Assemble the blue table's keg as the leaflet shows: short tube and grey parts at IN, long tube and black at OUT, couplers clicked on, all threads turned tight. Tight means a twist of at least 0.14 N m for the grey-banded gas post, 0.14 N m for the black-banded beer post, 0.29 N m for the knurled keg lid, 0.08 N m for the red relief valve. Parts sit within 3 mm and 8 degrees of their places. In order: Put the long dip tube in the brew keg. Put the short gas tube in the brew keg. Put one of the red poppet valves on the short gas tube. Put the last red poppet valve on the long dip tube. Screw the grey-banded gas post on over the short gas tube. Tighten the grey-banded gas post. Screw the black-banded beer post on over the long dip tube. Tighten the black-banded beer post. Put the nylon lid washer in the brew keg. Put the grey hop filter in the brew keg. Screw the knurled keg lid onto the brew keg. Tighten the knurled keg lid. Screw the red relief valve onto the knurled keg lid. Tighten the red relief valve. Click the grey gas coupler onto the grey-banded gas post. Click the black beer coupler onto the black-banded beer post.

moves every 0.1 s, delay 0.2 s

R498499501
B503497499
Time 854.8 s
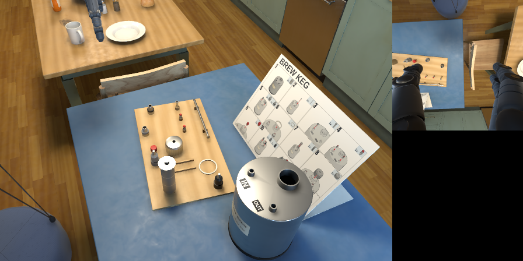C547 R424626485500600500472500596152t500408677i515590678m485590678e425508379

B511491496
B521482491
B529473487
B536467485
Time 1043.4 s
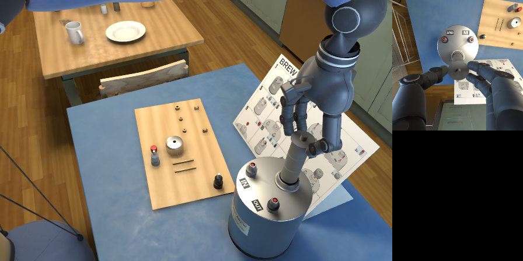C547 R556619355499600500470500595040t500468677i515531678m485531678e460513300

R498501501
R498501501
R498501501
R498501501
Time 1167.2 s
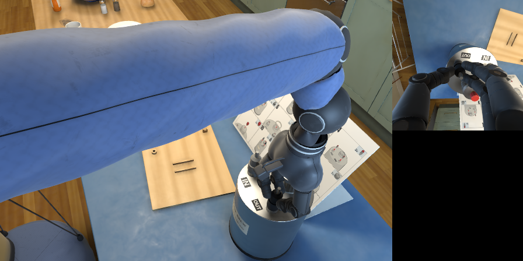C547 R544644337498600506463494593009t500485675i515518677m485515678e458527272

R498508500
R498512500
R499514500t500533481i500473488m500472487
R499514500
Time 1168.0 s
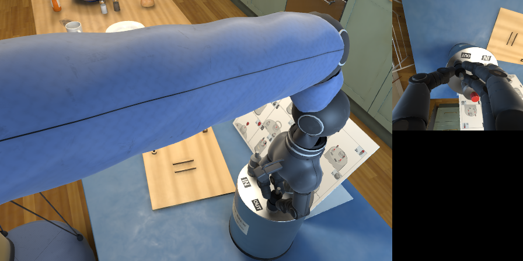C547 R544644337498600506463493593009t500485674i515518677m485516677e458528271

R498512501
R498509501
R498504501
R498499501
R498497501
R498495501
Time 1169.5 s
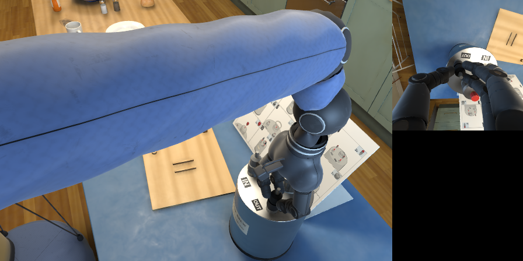C547 R545642337498600506463493593014t500483676i515521678m485517679e457526271

R491449501t500485501i500513500m500515500e491477504
R484449500t500486501i500510500e488478499
R473454499t500490501i500507500e484479491
R462462499e480483482
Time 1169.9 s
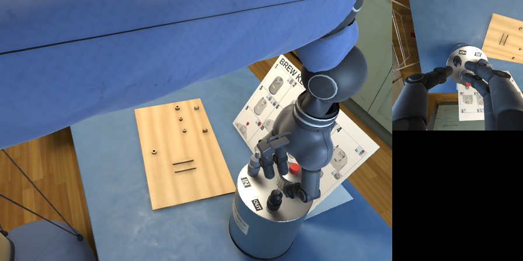C547 R542622336498600506463494593033t500473676i515529678m485528678e451515270

R453472498e478488475
R449481498t500499500e476486475
R451489498e476484480
R458494499e481490482
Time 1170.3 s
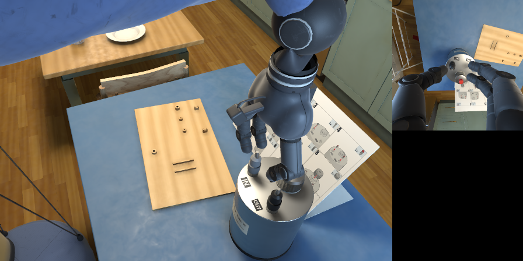C547 R529609336499600506463494593044t500466676i515533678m485533678e443509262

R470498500e489499486
R482499500
R491500501
hold
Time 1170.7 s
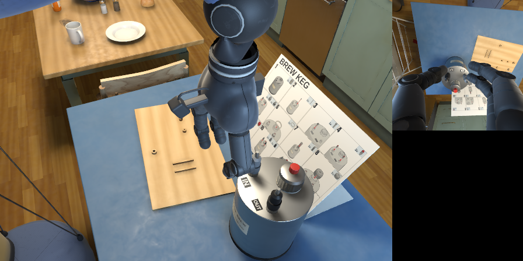C547 R511606335499600506463494593045t500465676i515533678m485533678e433504253

hold
hold
hold
hold
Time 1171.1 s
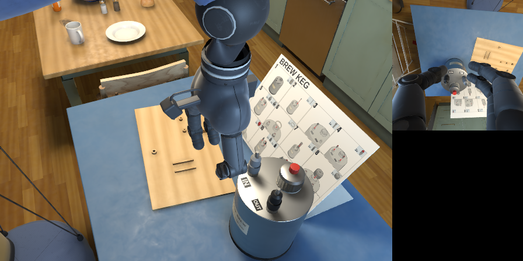C547 R510606335498600506463494593045t500465676i515533678m485533678e433504253

R497499501
hold
hold
hold
hold
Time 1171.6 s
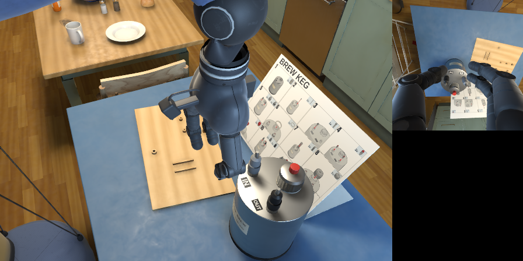C547 R509606335498600506463494593045t500465676i515533678m485533678e433504253

hold
hold
hold
hold
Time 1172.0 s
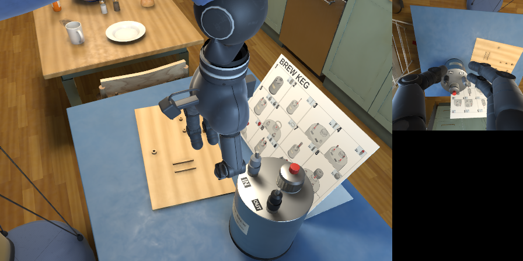C547 R509606335498600506463494593045t500465676i515533678m485533678e433504253

hold
hold
hold
hold
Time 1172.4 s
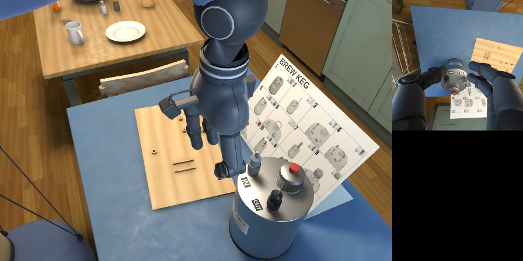C547 R509606335498600506463493593045t500465676i515533678m485533678e433504253

done
